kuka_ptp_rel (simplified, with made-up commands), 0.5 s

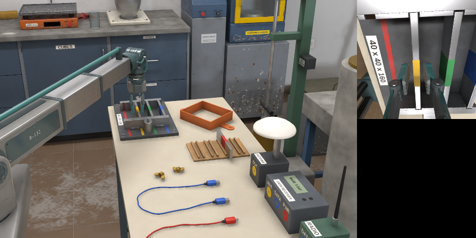R joints -56 91 203 196 0 -91 -34, 530 713 53, 0 0 -100, 100 0 0, 24. Torso joints 624. Base. Camera 341 -971 804, 19 88 -43, 98 -21 0

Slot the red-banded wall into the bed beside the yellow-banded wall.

PTP_REL {A1 7.07, A2 1.73, A3 -8.1, A4 -7.9, A5 0.01, A6 -1.79, A7 -7.06}
GRIP(33.7)
